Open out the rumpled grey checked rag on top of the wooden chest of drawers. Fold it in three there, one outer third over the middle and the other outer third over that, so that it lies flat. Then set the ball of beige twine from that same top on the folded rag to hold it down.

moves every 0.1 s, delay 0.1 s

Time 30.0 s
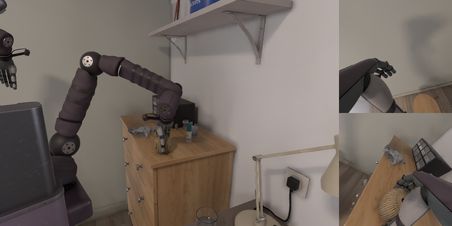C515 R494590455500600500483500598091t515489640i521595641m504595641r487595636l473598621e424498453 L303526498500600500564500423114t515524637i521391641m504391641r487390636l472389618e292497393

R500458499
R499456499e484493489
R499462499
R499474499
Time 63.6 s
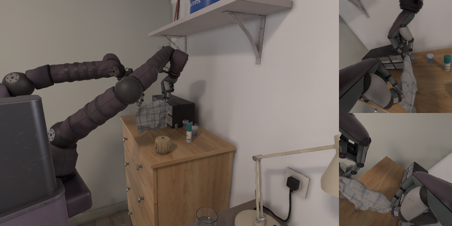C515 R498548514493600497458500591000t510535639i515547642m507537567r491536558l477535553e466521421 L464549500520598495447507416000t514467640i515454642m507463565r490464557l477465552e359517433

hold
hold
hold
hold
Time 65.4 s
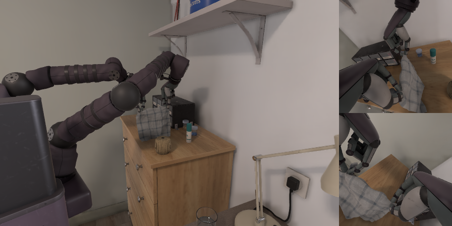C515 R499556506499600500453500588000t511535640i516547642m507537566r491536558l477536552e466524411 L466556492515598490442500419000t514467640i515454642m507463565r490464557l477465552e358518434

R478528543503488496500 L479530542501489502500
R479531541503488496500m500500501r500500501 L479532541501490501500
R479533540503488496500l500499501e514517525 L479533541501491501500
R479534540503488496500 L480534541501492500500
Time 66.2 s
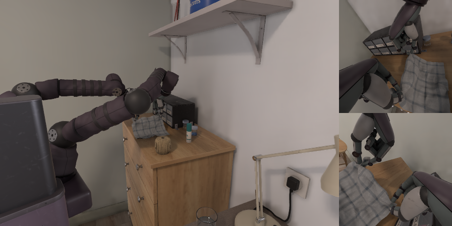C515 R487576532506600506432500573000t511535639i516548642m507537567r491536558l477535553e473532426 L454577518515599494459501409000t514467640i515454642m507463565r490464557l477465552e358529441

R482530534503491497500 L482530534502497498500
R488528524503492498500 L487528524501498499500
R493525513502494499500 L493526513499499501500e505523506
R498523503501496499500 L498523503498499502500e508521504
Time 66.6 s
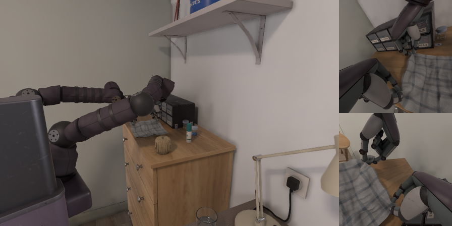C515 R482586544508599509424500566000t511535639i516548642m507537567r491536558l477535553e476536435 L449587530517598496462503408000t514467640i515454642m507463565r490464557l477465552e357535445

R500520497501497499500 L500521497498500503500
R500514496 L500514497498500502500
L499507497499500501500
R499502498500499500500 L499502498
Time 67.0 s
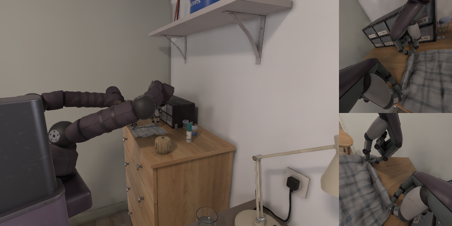C515 R481593545509599511422500562000t511535639i516548642m507537567r491536558l477535553e477540435 L448594531515599494462500408000t514467640i515454642m507463565r490464557l477465552e359540446

hold
hold
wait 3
R500499499 L499499498
hold
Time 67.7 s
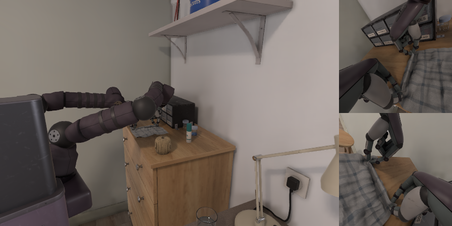C515 R481594544509599511421500562000t511535639i516548642m507537567r491536558l477535553e477540435 L449594530514599494462500407000t514467640i515454642m507463565r490464557l477465552e359540446

hold
L499500498
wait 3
R499501500t504507498i500492496m500500501r500499501l500500501 L499501499t502484495i503515492m500500501r500500501
R499503500t504499500i499501498m499501504r500497505l501498504 L499503500t502496497i501502496m500500504r501502505l501502504
Rt504489500i499512499m499499507r500496508l501497507 Lt501509499i500486499m500502510r500501508l500501507
R499502500t504486500i500515499m500498511r500497510l501497507 L498502500t501515500i499482500m500502512r501503510l501503509
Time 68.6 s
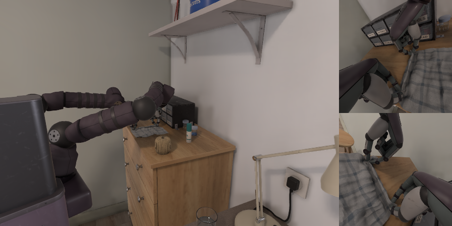C515 R482594544509599511421500562000t511535639i515548641m507537568r491535560l477534554e477541435 L449595530514599494462500407000t515467640i516453641m507463567r491464559l477465553e359540446

R499500502t502487500i500514500m500498508l500499506 L497501500t500517501i499481501r500503508l501502507
R500500503500501500500t500494500i500506500m500498505 L496501501500500499500t500514500i499488500m500501504
R500499505m500500502 L495501503t499509500i499493500m500500502l500500501
R500499506501502499500 L495501504500500498500
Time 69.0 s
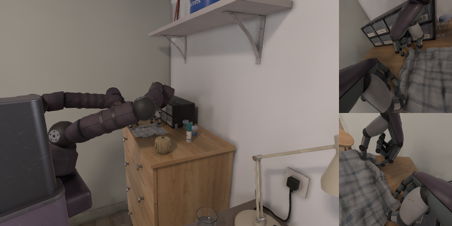C515 R482595545509599511421500562014t515521639i515564640m507535579r491532570l478532562e477541436 L448595531515599494462500408018t516482639i515434640m507465579r491468570l478468562e359540447

R500499507 L494501505t499500500i500498500
R500499507501502499500 L494501505500500498500t500490499i501506498m500500498r500499498l500500499
R501499507 L494501506t500483498i501513497m500500496r500500496l500500497
R501499506501502500500 L495501505500500498500t500482497i501515496r500500496
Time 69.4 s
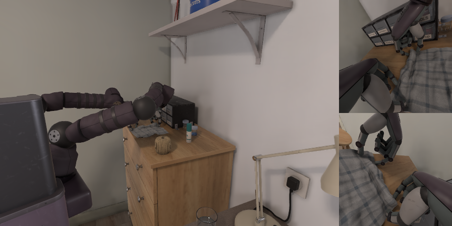C515 R482595547510599511423500563014t515520639i515564640m507535580r491532570l478532563e477541437 L447595532516598494462501408020t516484639i515433640m507465579r491468570l478468562e358541447

R500499505 L496501504t500488498i501511498m500500496r500499496l500500497
R500499503 L496500502t500495500i501504500m500500496r500499496l500499497
L497499501t500501501i500499502m500500496l500499497
R499498500 L498497500t499503502m500500496r500499497l500499497
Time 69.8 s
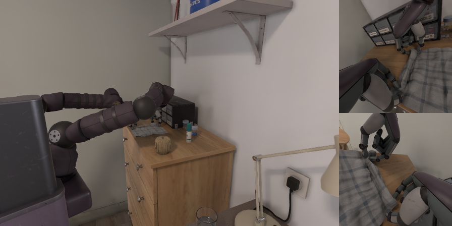C515 R482595549510599512424500565014t515520639i515564640m507535580r491532570l478532563e477541438 L446596534518598494462501408000t516466637i516448637m507465574r491467564l478468558e357542448

R499490500 L498490498i499498502m500500496r500499497l500499497
R499481499500501500500 L498482495i499498501m500499498r500499498
R500471495500503500500e497491498 L498471490500501500500m500499501r500500501l500500501
R501466491499506500500 L497466486500502500500t500512501i500490501m500500508r500501508l500501506
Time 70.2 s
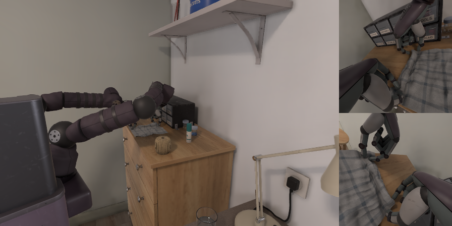C515 R482593549510599512424500565014t515520639i515564640m507535580r491532570l478532563e477540438 L446594534518598494462501408000t515469639i515445639m507465569r491466560l478466554e357541448

R502466488499508500500 L497466484499503500500r500501507
R502470488499508501500 L497471484i500492501m499500507r500501507l500501506
R501480491499506501500 L498481488499502500500m499500504
L498490493r500501502
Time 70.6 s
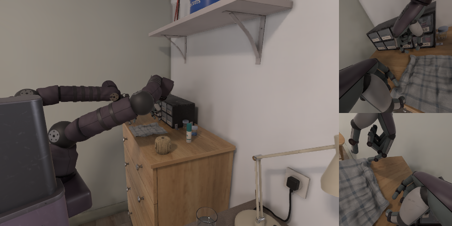C515 R483583546510599510429500570014t515520639i515564640m507535580r491532570l478532563e475535435 L446584530518598493460501408015t515480640i515435640m507465577r491467568l478468561e355534446

hold
hold
R499499499
hold
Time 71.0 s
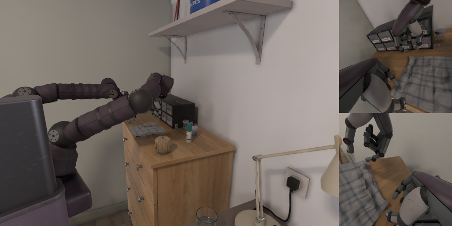C515 R483581545510599510431500572014t515520639i515564640m507535580r491532570l478532563e474533434 L445581528517598492459500409017t515481640i515434640m506465579r491468570l478468563e354533446

R499499498500501500500t500499500i500501500 L499499498t500499500
R500500493500503500500 L501500494500503501500t500495499i500504499m500500499r500500499l500500499
R500500487499507501500 L504500488501508502500t500499500i499500500m500500501r501500500l500501500
R501500478499511502500 L508500481502513504500t500495499i500505499m500500499r500500499l500500499
R502500472498514502500 L510501475503518504500t500502501i500499501m500500501r500500501l500500501
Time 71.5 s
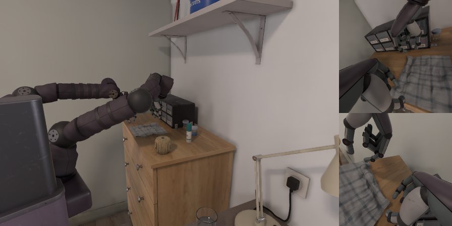C515 R484581543510599509434500575016t515520639i515564640m507535580r491532570l478532563e474532433 L446581526516598492455500411014t515479639i515436640m506465579r491468570l478469562e354532446

R502501468498517503500 L512501472504520505500
R503502467497518503500 L512501471504522505500
R504502470498519504500 L513502473504523505500t500501500
R505502474498519504500 L512503475504523505500e502508503
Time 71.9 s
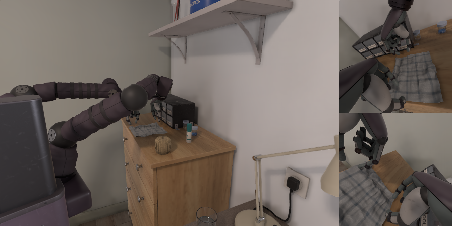C515 R485581533508600505448500586016t515519639i515564640m507535580r491532570l478532563e470528423 L450582518509599493437500423015t515480640i515435641m506465580r491468570l478468563e353531445

R506503478498519505500 L512503478504523504500
R506503481498519505500e489488484 L511503480504523503500
R507503484498519505500e489488487 L510503482504523503500
R508503485498519505500e488488489 L510503484505523503500
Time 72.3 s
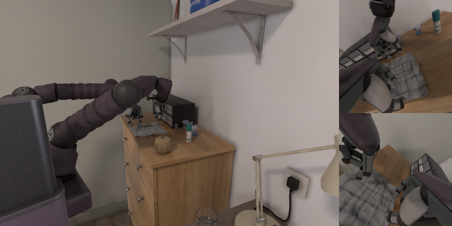C515 R486583526503600501467500594016t515519639i515564640m507535580r491532570l478532563e466523415 L453583512503600496419500441015t515480640i515435641m506465580r491468570l478468563e353533446

R509503487499519504500e487486492 L509502485505523503500
R509503488499519505500e487486493 L509503486505523502500
R509502489499519505500e487485495 L509503486505524502500
R509502490500520505500e487485497 L509503487505524501500
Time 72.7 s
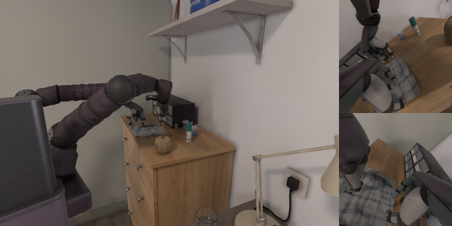C515 R489584522498600500487500599016t515519639i515564640m507535580r491532570l478532563e462519412 L457584507499600502407500463015t515480640i515435641m506465580r491468570l478468563e354536447

R509503491500520505500 L509503487505524501500
R509503492500519505500 L508503488505523501500
R509503493500519505500 L508503489505522500500
R509503493501518504500 L507503490504521500500
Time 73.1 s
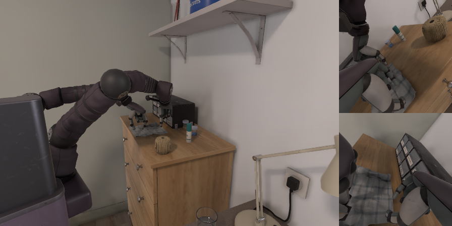C515 R492585519492600501509500600016t515519639i515564640m507535580r491532570l478532563e457514410 L460585504499600508401500488015t515480640i515435641m506465580r491468570l478468563e357539447

R507502494501515503500 L505503492504518500500
R505501495501511503500 L504502493503514500500
R503500497500507502500
L500500497
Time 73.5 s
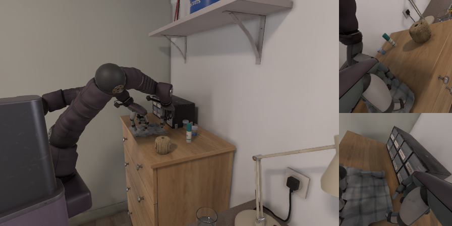C515 R494586518488599503524500597016t515519639i515564640m507535580r491532570l478532563e453509411 L462586502501599512400500507015t515480640i515435641m506465580r491468570l478468563e361542446

L499500499500502500500
hold
hold
hold
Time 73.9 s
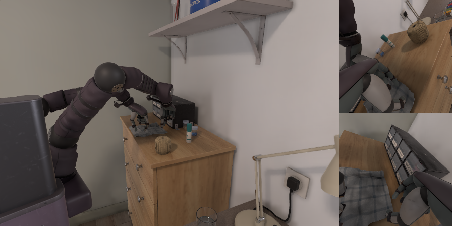C515 R495586518488599503526500596016t515519639i515565640m507535580r491532570l478532563e453508411 L462586502501599512400500509015t515480640i515435641m506465580r491468570l478468563e362543446

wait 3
R498499500
hold
hold
R498506500 L498505499
R497513500 L498512499
R496520499 L498519499
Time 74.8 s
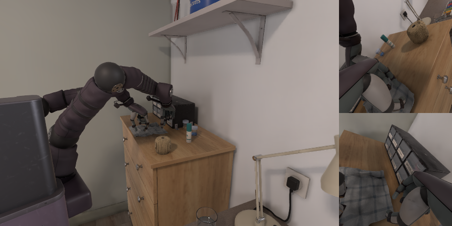C515 R494587518488599503526500596016t515519639i515565640m507535580r491532570l478532563e453508412 L462587502501599512400500510015t515480640i515435641m506465580r491468570l478468563e362543446

R496523500 L498522500
R497521499 L498520500
R498516500 L498516500
R499510499 L498511499
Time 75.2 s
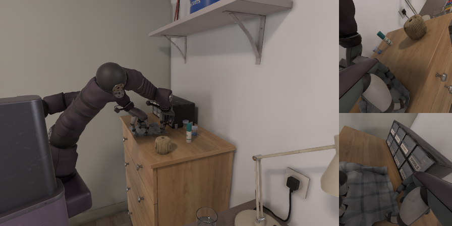C515 R494593518488599503526500597016t515519639i515565640m507535580r491532570l478532563e454508413 L462593502501599512400500509015t515480640i515435641m506465580r491468570l478468563e360545448

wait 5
Li500501500
L498501499
R499501499i500500501 Lt500501500
hold
hold
hold
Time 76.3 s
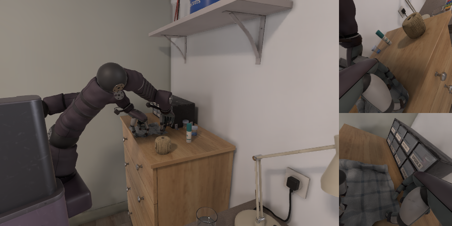C515 R494595518488599503526500596015t515519639i515564641m507535580r491532570l478532563e454509414 L462595502501599512400500509015t515481640i515436641m506465580r491468570l478468563e359545448

R499501498 L499501499
R501501494i499500500 L501501494
R504501489 L504502489
R508501482 L507502481
R510501477i500501501 L509502476
